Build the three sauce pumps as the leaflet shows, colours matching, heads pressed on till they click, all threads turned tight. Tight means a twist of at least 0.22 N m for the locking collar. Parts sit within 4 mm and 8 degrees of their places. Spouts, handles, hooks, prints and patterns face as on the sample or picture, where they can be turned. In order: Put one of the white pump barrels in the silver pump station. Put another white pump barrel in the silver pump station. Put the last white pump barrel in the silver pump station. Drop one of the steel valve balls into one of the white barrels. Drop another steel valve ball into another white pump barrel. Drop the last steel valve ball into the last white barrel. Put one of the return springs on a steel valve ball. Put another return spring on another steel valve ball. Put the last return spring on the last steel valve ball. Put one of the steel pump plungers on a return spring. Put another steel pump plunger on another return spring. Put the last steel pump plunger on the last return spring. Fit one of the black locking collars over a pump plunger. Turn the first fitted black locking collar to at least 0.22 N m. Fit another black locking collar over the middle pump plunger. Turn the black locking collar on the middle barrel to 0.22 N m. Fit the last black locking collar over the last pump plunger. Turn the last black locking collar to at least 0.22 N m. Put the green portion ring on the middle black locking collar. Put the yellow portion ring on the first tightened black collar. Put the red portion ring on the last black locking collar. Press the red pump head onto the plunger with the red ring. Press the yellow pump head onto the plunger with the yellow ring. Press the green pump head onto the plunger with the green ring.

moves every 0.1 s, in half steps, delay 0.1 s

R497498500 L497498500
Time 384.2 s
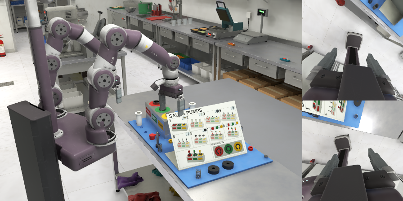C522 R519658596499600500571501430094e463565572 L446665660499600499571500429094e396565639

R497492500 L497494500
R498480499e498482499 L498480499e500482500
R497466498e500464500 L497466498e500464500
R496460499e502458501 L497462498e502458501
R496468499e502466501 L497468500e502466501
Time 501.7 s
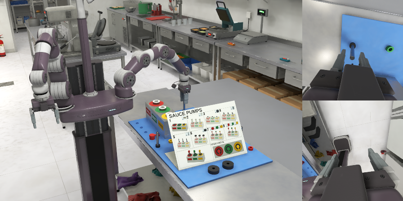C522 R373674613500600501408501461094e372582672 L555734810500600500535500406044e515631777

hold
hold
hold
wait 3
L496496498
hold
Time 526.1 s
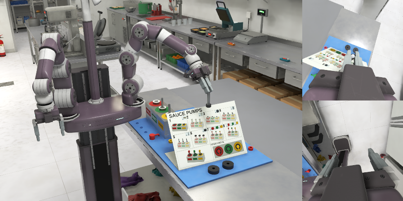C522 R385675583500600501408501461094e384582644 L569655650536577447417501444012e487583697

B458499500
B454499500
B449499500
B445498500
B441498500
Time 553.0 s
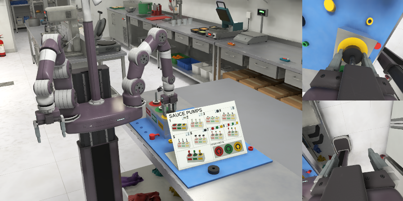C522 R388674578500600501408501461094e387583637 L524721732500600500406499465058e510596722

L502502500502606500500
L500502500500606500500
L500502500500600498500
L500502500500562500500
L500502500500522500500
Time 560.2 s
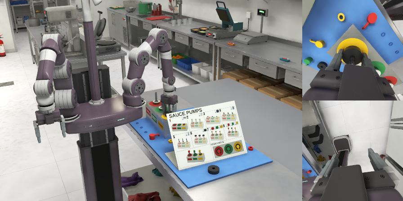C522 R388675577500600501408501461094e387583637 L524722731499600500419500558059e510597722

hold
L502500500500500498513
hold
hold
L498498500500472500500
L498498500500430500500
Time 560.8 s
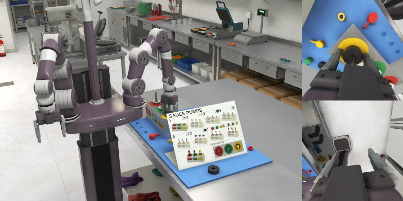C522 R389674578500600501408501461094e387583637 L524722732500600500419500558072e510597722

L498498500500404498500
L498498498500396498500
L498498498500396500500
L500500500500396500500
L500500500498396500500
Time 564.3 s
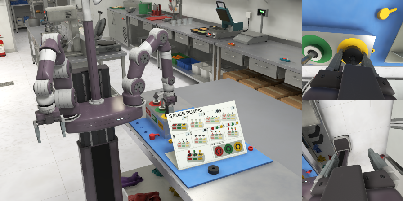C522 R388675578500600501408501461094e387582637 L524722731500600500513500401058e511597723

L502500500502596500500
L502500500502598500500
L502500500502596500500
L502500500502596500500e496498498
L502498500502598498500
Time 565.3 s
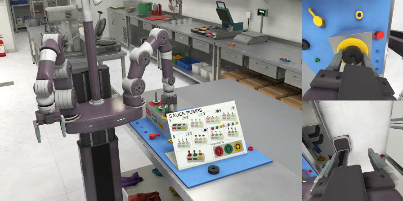C522 R388675577500600501408501461094e387583637 L524723731500600500400500505058e511597723

L500498500500536498500
L500498500500522498500
hold
hold
hold
L500498500500506498500
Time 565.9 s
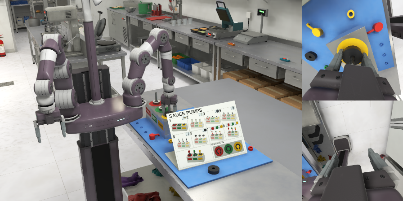C522 R389675577500600501408501461094e387583637 L524723731500600500404500527058e511597723

L500498500500508498500
hold
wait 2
L500498500500504498516
hold
hold
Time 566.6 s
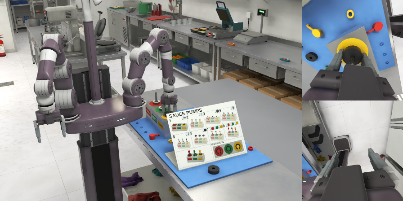C522 R389675577500600501408501461094e387583637 L524723731500600500404500529060e511597723

hold
L500490498
L500472498
L498448500
L498424500
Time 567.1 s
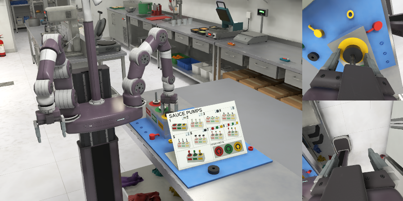C522 R389674578500600501408501461094e387583637 L524720732500600500405501530074e509595721

L501408494500498500500
L504404482500492502500
L515414461500484502500
L526432434500478502500
L534448417498476500503
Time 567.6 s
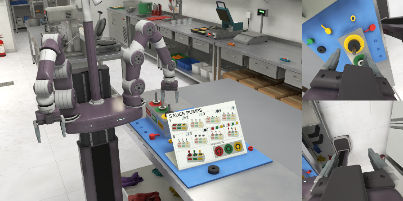C522 R388675578500600501408501461094e387583637 L526697727501600500403500525074e492583707

L537456410498474500500
L539458408498472500504
L539462406496474500500
L539468406496474500503
L539470406496472500500
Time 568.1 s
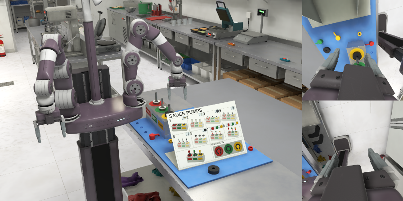C522 R389675577500600501408501461094e387583637 L535685704500600501400500501080e485580697

L539472404496472500500
L539476402498474500500
L541486402498474500505
L543498402496474500500
L541516404496474500500
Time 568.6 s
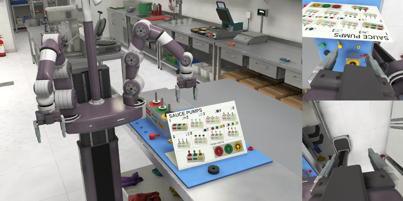C522 R388675577500600501408501461094e387583638 L546678678500600502403500476088e491581691

L539536408498472500500
L538552416498472500500
L535562422496474498500
L532572429496474498500
L530578435498474498500
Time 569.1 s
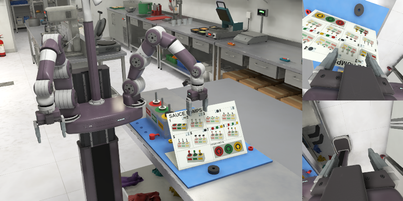C522 R389675577500600501408501461094e387583638 L556689654500600501412500453088e508588678

L529582441498474500500
L526586445498472500500
L524590446498472498500
L524590448498474498500
L524590450498474498500
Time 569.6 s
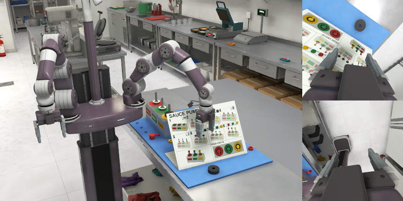C522 R389675577500600501408501461094e387583637 L564711638499600501426500432088e523605664

L524590450498472498500
L524588450498474498500
L521582454498474498500
L518570462498476498500
L511550473498482498500
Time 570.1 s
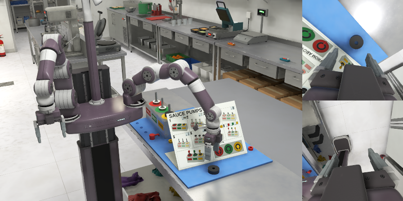C522 R389675577500600501408501461094e387583638 L571735624499600501445501416088e532627653

L506528487498488498500
L500512496
L500502500
hold
hold
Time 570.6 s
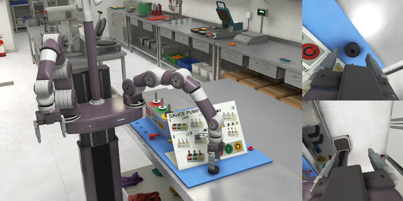C522 R389675577500600501408501461094e387582638 L573742620500600501453501412088e534635650

L496510502
L492522503
L491534505
L496540504
L498534502
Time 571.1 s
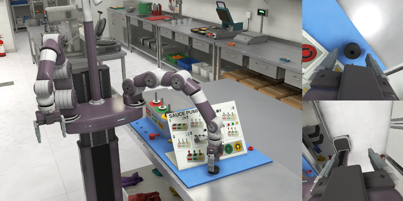C522 R389675577500600501408501461094e387583638 L572747620500600501453501412088e535638649

L498524502
L498512502
hold
hold
L498496502500500500460
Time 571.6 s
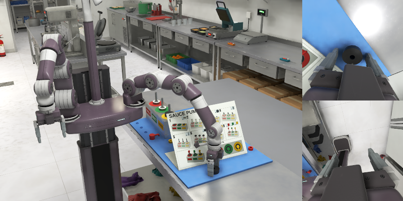C522 R389675577500600501408501461094e387582638 L572753620500600501453501412088e535643649

hold
hold
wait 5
L498496502
hold
hold
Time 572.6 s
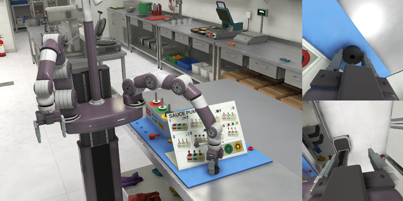C522 R389675577500600501408501461094e387583638 L572753621500600501453501412058e535643649

hold
L498480502500486500500
L498458504500472500500
L495432509498456500500
L492412515498444500500
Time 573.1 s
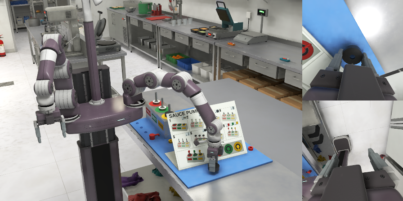C522 R389675577500600501408501461094e387582638 L572747621500600501467501406058e535639649

L487402525500440502500
L484398532502438502500
L484400538500438502500
L481400542500438502500
L479402546502438502500
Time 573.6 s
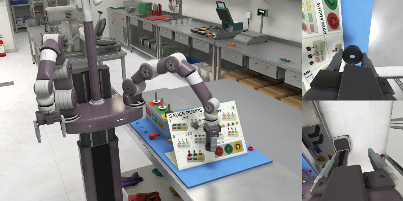C522 R389675577500600501408501461094e387583638 L569721628500600499523499403058e529617657

L478404548502438502500
L476408554500438502500
L473412559500438502500
L468416565502438502500
L466422569502438502500
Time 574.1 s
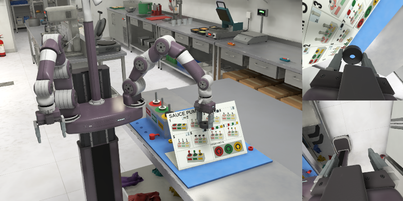C522 R389675577500600501408501461094e387583638 L563696642500600499573499432058e517597670

L463428574500438500500
L459436580500438500500
L456446586502438502500
L455458591502438502500
L455478595502438502500
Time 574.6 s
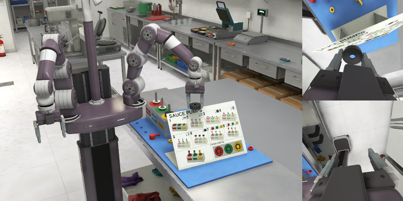C522 R389675577500600501408501461094e387583637 L553679663501600499599499483058e500584684

L457500598502438502500
L461524594502438500500
L464546588502438500500
L469556581502438500500e510502517
L474556571502440500500e520504514
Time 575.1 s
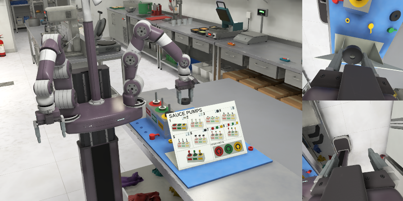C522 R388675577500600501408501461094e387583637 L542684688501600499592500540058e490581693

L480544552502450500500e521506512
L486530533502464500500e517506508
L492516517502482500500
hold
hold
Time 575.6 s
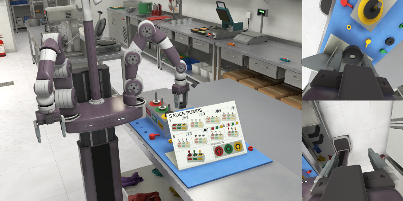C522 R389675577500600501408501461094e387582637 L539693698500600500573500568058e495582696

L498498500500500500500
B499500500
B491500500
L500500502 B478501499
B463501498
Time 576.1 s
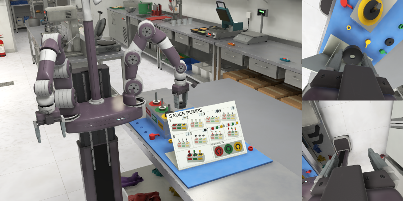C522 R388675578500600502408501461094e386582638 L538694699500600501573499568058e494582698

B452501498
B446501498
B445502498
B451501498
B462501499
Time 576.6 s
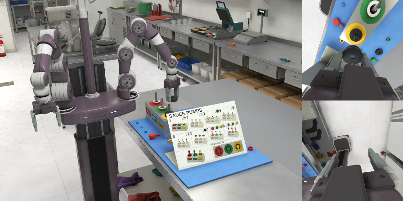C522 R376674606501600501408501462094e377582663 L527693726501600500574500568058e485582721

B477501500
hold
hold
hold
hold
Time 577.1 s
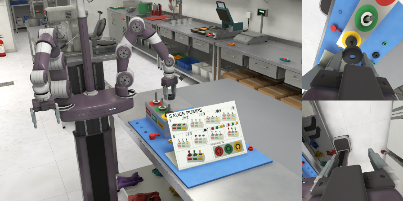C522 R374675612500600501408501462094e373582672 L525694731500600501574500568058e481582731

hold
hold
hold
hold
hold
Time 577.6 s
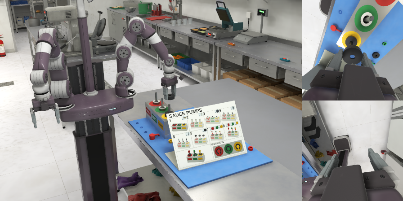C522 R374674613500600501408501462094e373582672 L525693732500600500574500568058e481582731

L490496515500474500500
L478492536500446500500
L465494563500436500500
L459498580500436500500
L459514586502436500500
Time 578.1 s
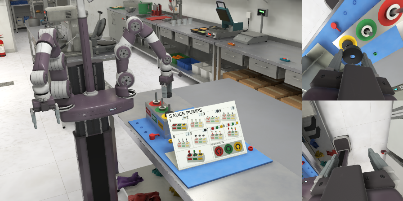C522 R374675613500600501408501462094e373582672 L520693741500600499544500590058e478581733

L467528583502436502500
L477530564502438502500
L489524543502442500500
L496512520502464500500
L497502506502486500500
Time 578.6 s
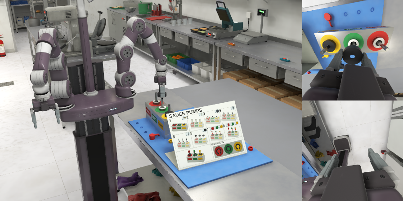C522 R374674613500600501408501462094e373582672 L514699758500600499489501599058e480583740

hold
hold
hold
L500500500
L500506500
L500514500
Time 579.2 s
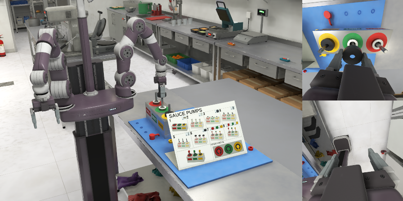C522 R374675613500600501408501462094e373582672 L514699758500600500486500599058e480583741

L500518500
L500516500
L500518500
L498520500
L498526500
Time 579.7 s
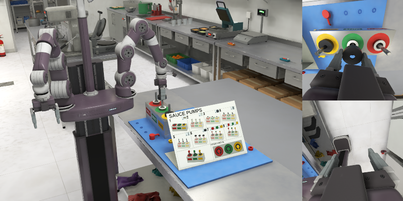C522 R374675613500600501408501462094e373582672 L514704758500600500486500599058e484586743

L500536500
L500540500
L500542500
L498538500
L498528498
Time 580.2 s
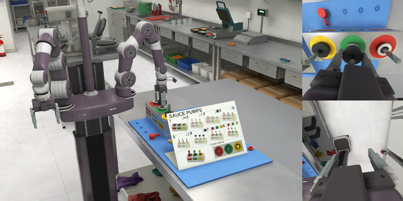C522 R374675613500600501408501462094e373582672 L514714758499600500486500599058e493591747

L498518498
hold
hold
hold
L500502502
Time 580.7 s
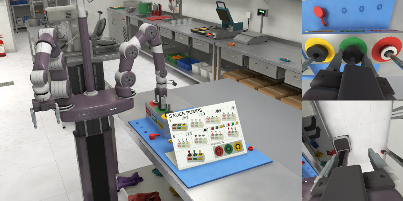C522 R374675613500600501408501462094e373582672 L514719758500600500486500599058e496594749

L500506504
L500508502
L500508500
hold
L498502500500508500500
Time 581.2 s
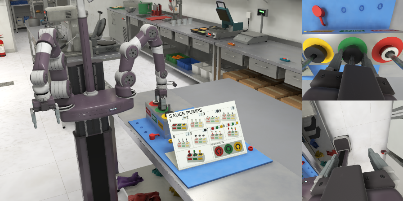C522 R374674613500600501408501462094e373582672 L514720759500600500486500599058e498596750

L498502500500544500500
L498502500502584500500
L498504500502604500500
L498504500502608500500
L498504502502606500500
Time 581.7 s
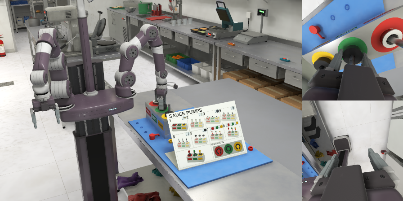C522 R374675613500600501408501462094e373582672 L514720759500600500538500593058e498596750

L498504502502606500500
L500504502502606500500
L500504502502608500500
L500504502502608498500
L500504502502606498500
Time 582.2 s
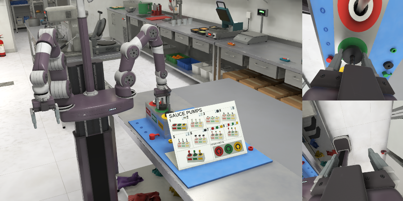C522 R374675613500600501408501462094e373582672 L514720758500600500598500518058e499596751

L500504502502606500500
L500504502502608500500
L500504502500608498500e500504502
L500504502500608500500
L500504500502608500500
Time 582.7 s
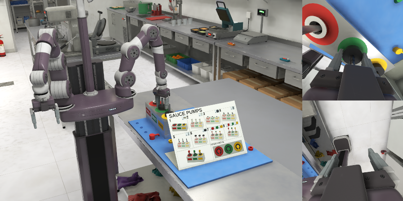C522 R374675613500600501408501462094e373582673 L514721758500600500569500427058e499596751

L500504500502606500500
L500504500500606500500
L500504500502606500500
L500504500502608500500
L500504500502608500500
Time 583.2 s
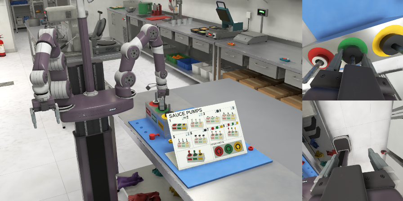C522 R374675613500600501408501462094e373582673 L514721759500600499477499403058e499596751

Re500498500 L500504500502606500500e496504498
L500504500502606500500
L500504500502608498500
L500504500502608498500
L500504500502608500500
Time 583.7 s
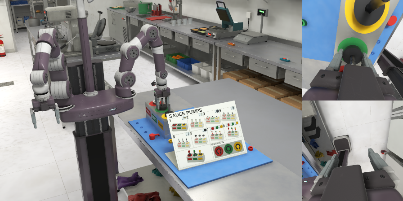C522 R374674613500600501408501462094e373582673 L514721759499600499405499467058e499596751

L500504500502606498500
L500504500500606498500
L500504500500600500500
L498502500500564500500
L498502500500524498500
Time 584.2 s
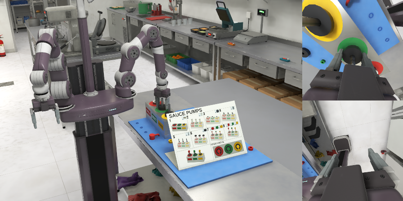C522 R374675613500600501408501462094e373582673 L514721759499600500420500560058e499596751

hold
hold
L498498500500500500500
hold
hold
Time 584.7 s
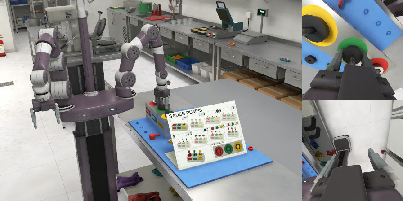C522 R374675613500600501408501462094e373582673 L514721759500600500427500568058e499596751

hold
L498498500500500500514
hold
hold
hold
L500500500500498500500
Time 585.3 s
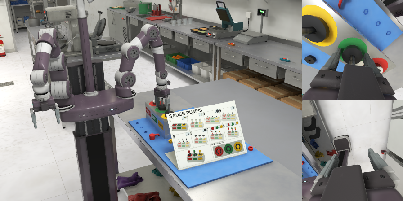C522 R374674613500600501408501462094e373582673 L514721759499600500427500568072e499596751

L500502500500464500500
L498502500500424500500
L498502500500402498500
L500500500500396498500
L500498500500396500500
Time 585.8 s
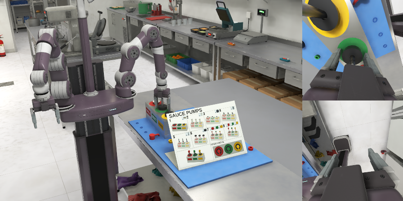C522 R374674613500600501408501462094e373582673 L514722759500600500404500527072e499597751

L500498500500396500500
L500498500500398500500
L498500500498398500500
L498500500498396500500
L498498500500396500500
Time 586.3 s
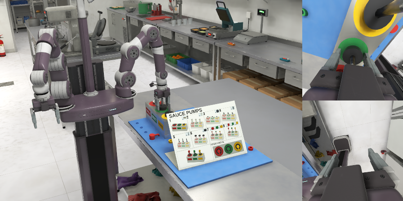C522 R374675613500600501408501462094e373582673 L514721759500600500424500435072e499597751

L498498500500396500500
L500500500500396500500
L500500500500398500500
L500498498500398498500
L498498500500396498500
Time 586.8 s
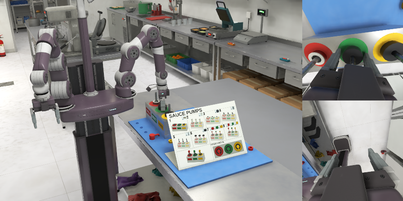C522 R374675613500600501408501462094e373582673 L514722759500600500512500401072e499597751

L498498500498396500500e506498505
L500498500498396500500
L500500500500396500500
L498500500500396500500
L498498500500400498500
